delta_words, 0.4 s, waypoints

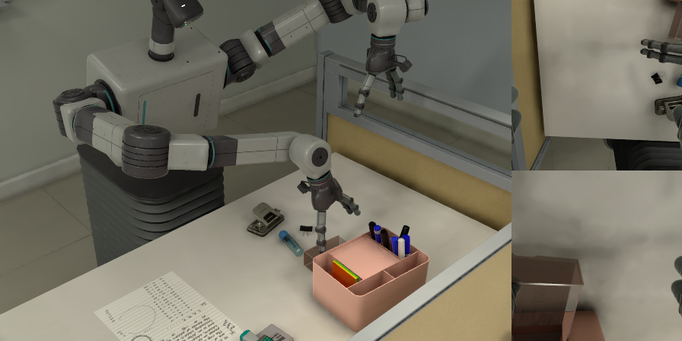R 182 986 1361, 31 95 3, 59 -22 77, 126, tips 0 -75 145, 12 74 147, -12 74 147. L 290 717 1524, 0 100 0, -76 0 -65, 126, tips 0 75 145, 12 -74 147, -12 -74 147. Camera 1797, -1 51 86, 100 2 0

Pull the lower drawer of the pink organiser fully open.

R left 3 up 32 cw 1t500502500i500498500m500498500 L right 0 tipaway 0
